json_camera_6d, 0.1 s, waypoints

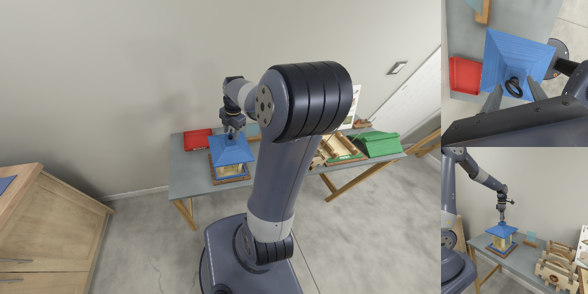R 48 -61 676, 0 64 77, 67 57 -48, 54. Base. Head -12 50. Camera 756, 0 -64 -77
{"arm": {"position": [0.048, -0.061, 0.676], "rotation": [0.739, -0.517, 0.432, 0.673, 0.566, -0.476], "gripper": 0.054}, "base": [0.000, 0.000, 0.000], "head": [-0.209, 0.873]}

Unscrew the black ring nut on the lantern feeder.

{"arm": {"position": [0.048, -0.060, 0.677], "rotation": [0.999, -0.040, 0.031, 0.051, 0.764, -0.643], "gripper": 0.058}, "base": [0.000, 0.000, 0.000], "head": [-0.222, 0.857]}
